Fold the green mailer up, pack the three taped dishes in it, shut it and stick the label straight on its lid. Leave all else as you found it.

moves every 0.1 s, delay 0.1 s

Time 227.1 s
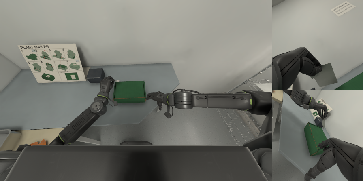C556 R527621314495600505428493569081t513489603i518589604m503590605r489590602l477585587e617557280 L468609350522551583502585447000t511466604i515459605m504456605r489457602l477461592e410612245 E500556

L560504489e543519506
L543512490500501500500e533514500
L526521490t506489496i502510496r500501500e522508493
L512528488e512505488
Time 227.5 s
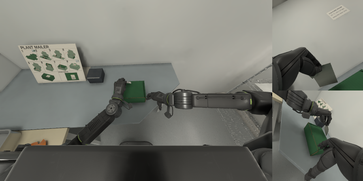C556 R527621314495600505428493569081t513489603i518589604m503590605r489590602l477585587e617557280 L485610347522551583502585447000t511466604i515459605m504456605r489457602l477461592e420616247 E500556

L505530487t505491497i501509497m500503499e505502486
L502529486t503493498i499507497m500502499e502501486
L500527485
L500526486t503492497i498505498
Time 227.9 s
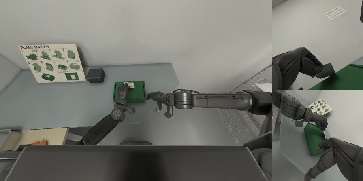C556 R527621314495600505428493569081t513489603i518589604m503590605r489590602l477585587e617557280 L488621343522551583502585447000t512468604i519461605m504456605r489458602l477461592e424618242 E500556

L500521488t504491497
L500513492
hold
hold
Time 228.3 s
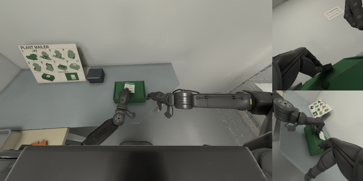C556 R527621314495600505428493569081t513489603i518589604m503590605r489590602l477585587e617557280 L488627340522551583502585447000t512468604i517460605m504456605r489458602l477461592e423618240 E500556

hold
L499500499
hold
R494500508499498499500
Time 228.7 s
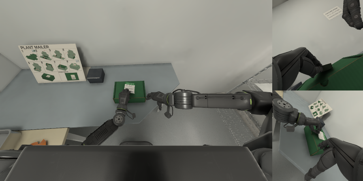C556 R527621314495600505428493569081t513489603i518589604m503590605r489590602l477585587e617557280 L488627339522551583502585447000t512468604i517460605m504456605r489458602l477461592e423618240 E500556

R482501526497494496500 L500500499500499500500
R470502544496490493500 L501500499500497500500
R461503557495488492500 L501500499500496500500
R458502562494487491500 L501500499500496500500
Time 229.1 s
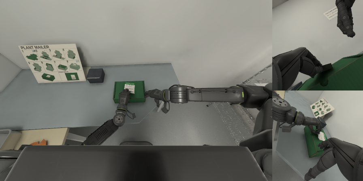C556 R523621321498600502424497565081t513489603i518589604m503590605r489590602l477585587e611556288 L488627340521551583502585447000t512468604i517460605m504456605r489458602l477461592e424618240 E500556

R457501562494487491500 L501499499500496500500
R457500562495487491500 L502499498500496500500
R456500562495487492500
R458504555496488493500
